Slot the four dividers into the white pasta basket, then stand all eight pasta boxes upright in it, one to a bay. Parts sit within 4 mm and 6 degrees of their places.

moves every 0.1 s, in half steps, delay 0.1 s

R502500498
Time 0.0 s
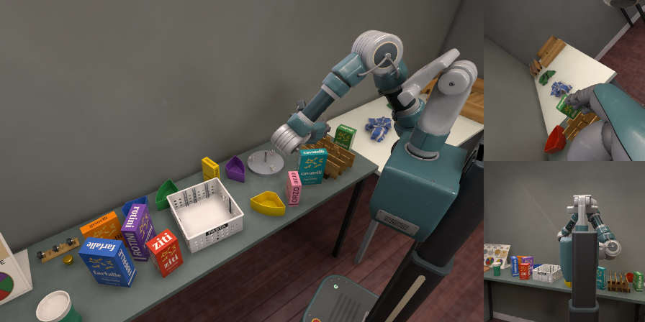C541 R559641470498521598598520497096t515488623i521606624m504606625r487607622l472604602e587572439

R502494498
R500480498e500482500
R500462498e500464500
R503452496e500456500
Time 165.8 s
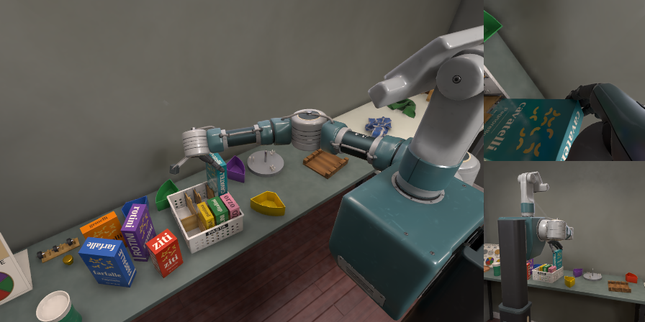C541 R474670449547584528448501585096t516485621i521607622m504604627r488603623l472602604e548621422

R502512498
R502512498
R500506498
R501502496
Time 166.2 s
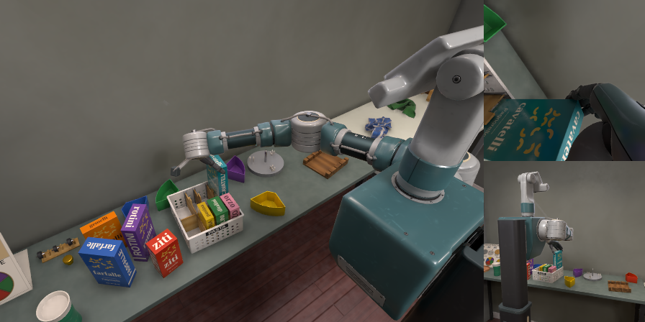C541 R475672449548584527447502585096t515485621i521607622m504604626r488603623l472602604e548623422

hold
hold
hold
R501504496
R501510496502502500500
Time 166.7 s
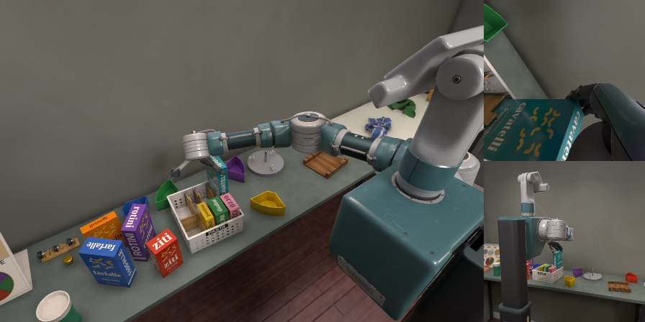C541 R475673449548584527447502585096t515485621i521607622m504604626r488603623l472602604e548623422

R499522494
R499530494
R499542494
R500546498
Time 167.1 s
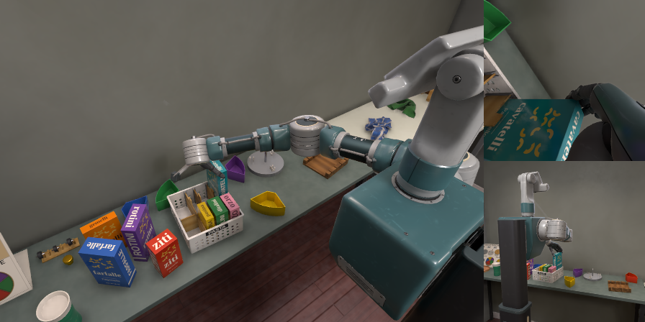C541 R474678448548583528448502585096t515485621i521607622m504604626r488603623l472602604e547625421

R500544498
R502540498
R501530496
R503520496e493502493
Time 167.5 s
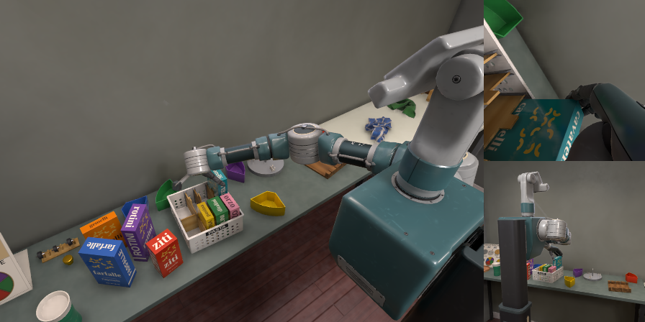C541 R474688449548583527448502585096t515485621i521607622m504604626r488603623l472602604e547632418

R500510498e495500493
R500504500e495502493
hold
hold
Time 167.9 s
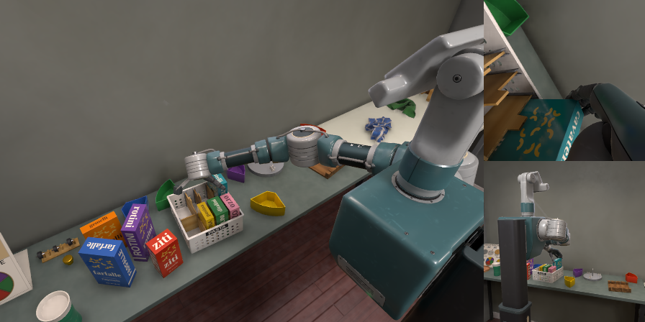C541 R474691448548583527448502585096t515485621i521607622m504604626r488603623l472602604e546632417

R503498496
hold
R502498498
Rt497512502i499493502m501491501r501495501
Rt499504501i500498501m500497500r500498500
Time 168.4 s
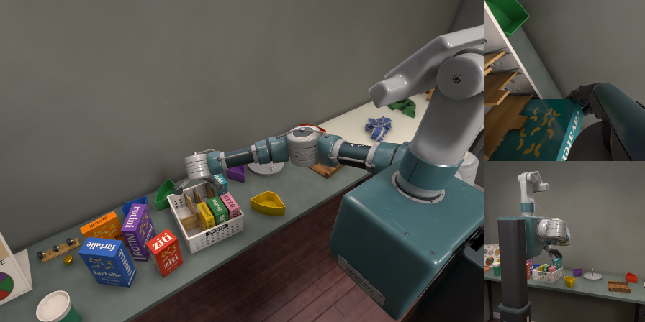C541 R474691448548583528448502585096t515485621i521607622m504604626r488603623l472602604e546632417

Rt500499500i500501500m500501500r500501500
Rt500498499i500500499m500501499r500501500l500502499
Rt500498498i500500499m500501499r500501499l500503498
Rt500498498i500501499m500502499r500502499l500503498
Rm500502499r500502499
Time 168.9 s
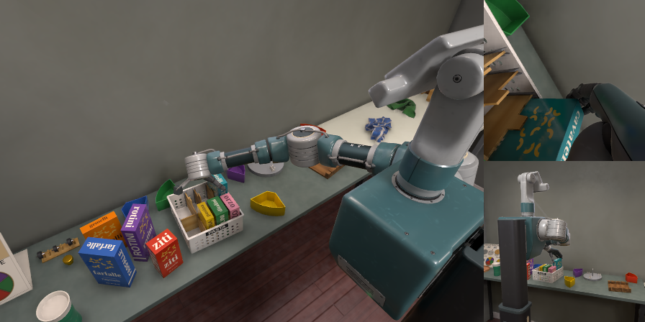C541 R474691449548583527448502585096t516482619i522610621m504606625r488605622l472603603e546632417

Rl500501499
hold
R502494498l500501499
R502488498l500502499
R502476498
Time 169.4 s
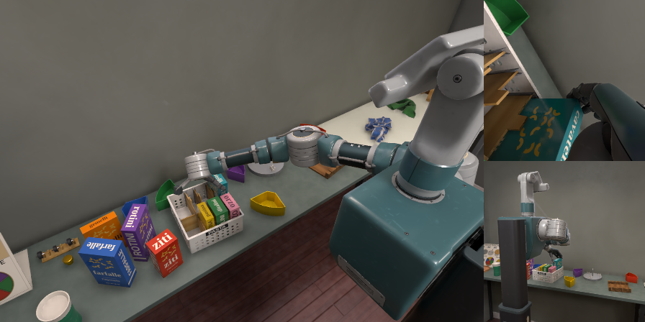C541 R474691448548583528448502585096t515481618i522611620m504608625r488607621l473600604e546631417

R500466498
R501458496i499501499m500505497r500506497l499507496
R503456496t500499500i499501500r500507496l500505497
R502462498i499502500m500505497l500504497
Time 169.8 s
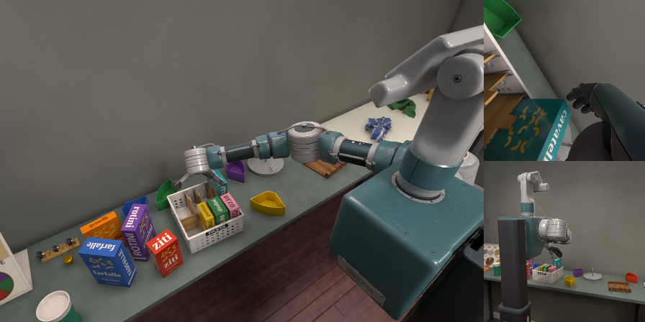C541 R474684448548583528448502585096t515481618i522611620m504609624r488609620l473604602e547629419

R502474498l500504497
R500488498
Rr500501500l499506496
Rl499503497
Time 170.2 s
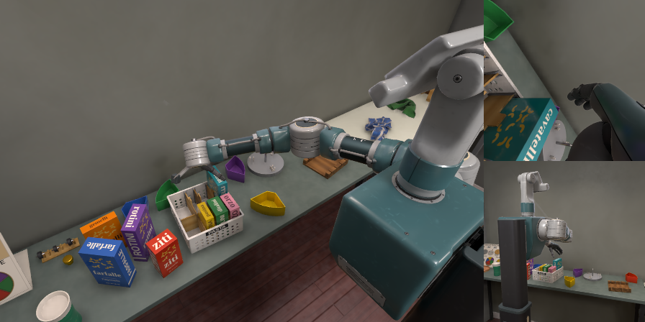C541 R474679448548583527448502585096t516480618i521613620m504614621r488614617l473608600e547626420

Ri500500499l499503498
hold
B500503499
B500508497
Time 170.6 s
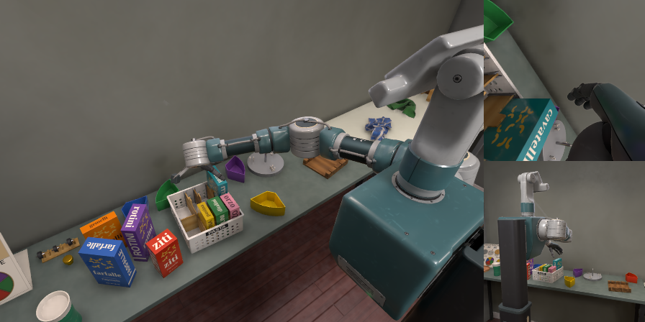C541 R474679448548583528448502585096t516480618i521613620m504614621r488615617l472612597e547626420

B500515496
B499521494
B499527492
B499532490
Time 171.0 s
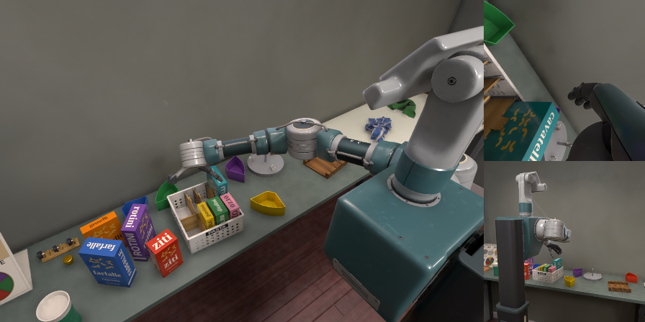C541 R471679447548584527449502586096t516480618i521613619m504614621r488615617l472612597e544626417

B499537489
B499541488
B499546487
R501498496 B499550485
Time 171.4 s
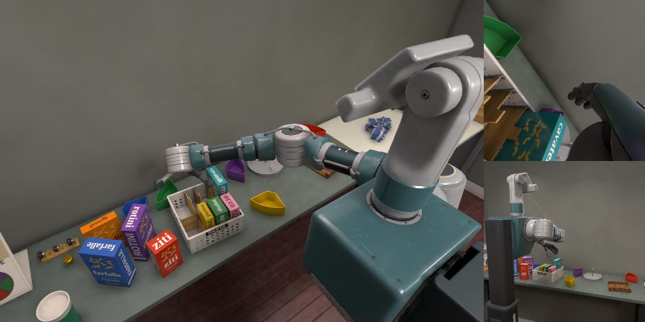C541 R463679441549584525452502588096t516480618i521613619m504614621r488615617l472612597e534626409

B499555484
B499558482
B499561482
B499563481
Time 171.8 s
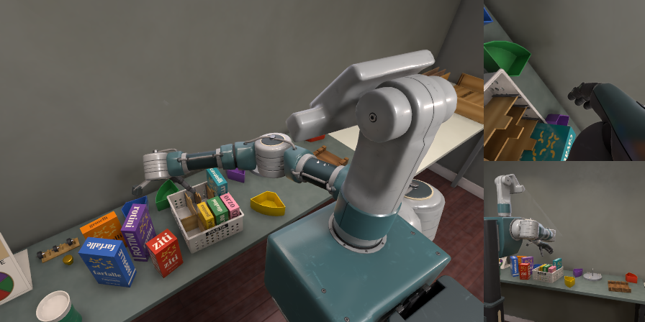C541 R450678433550584523456502590096t516480618i521613619m504614621r488615617l472612597e520626398

B499565481
B499566480
B499567480
B499567480
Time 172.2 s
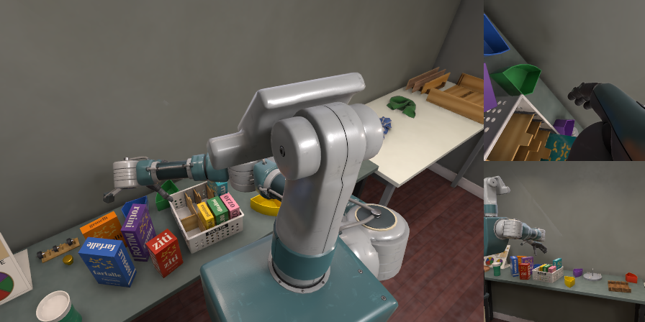C541 R434678425551583520461502592096t516480618i521613619m504614621r488615617l472612597e501626386

B499567480
B499567480
B499566480
B499564481
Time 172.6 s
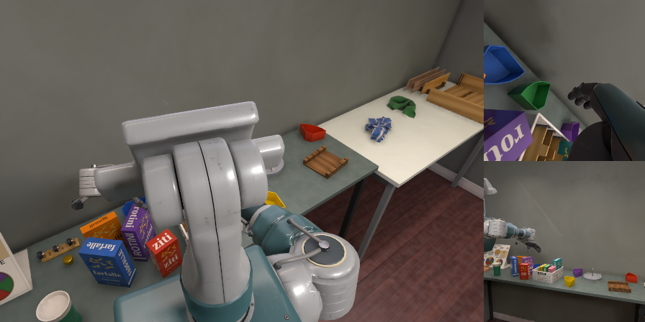C541 R416678417552583517467502594096t516480618i521613619m504614621r488615617l472612597e482626374

B499561481
B499558482
B499555483
B499552485
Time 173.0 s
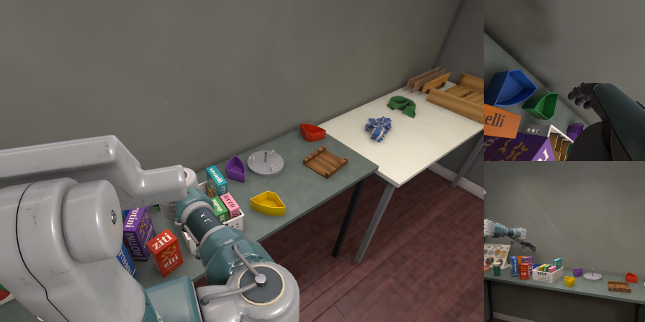C541 R400678410553583514472502596096t516480618i521613619m504614621r488615617l472612597e463626364

B499548486
B499543487
B499538489
B499533490
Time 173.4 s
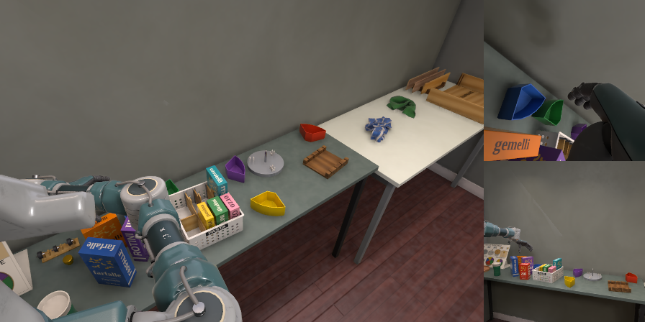C541 R386679406554583512476502597096t516480618i521613619m504614621r488615617l472612597e448626357

B499528492
B499522493
B499516495
B500510497
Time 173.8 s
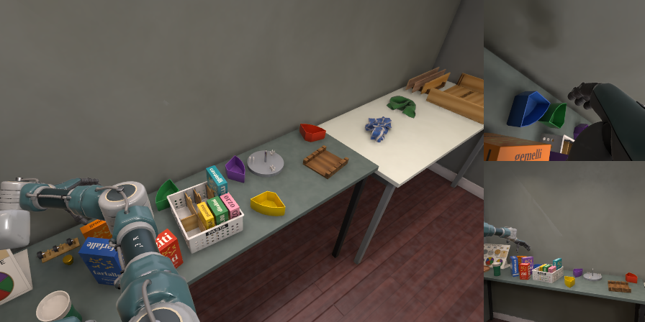C541 R378679404554583510479502598096t516480618i521613619m504614621r488615617l472612597e438626353

hold
hold
hold
hold
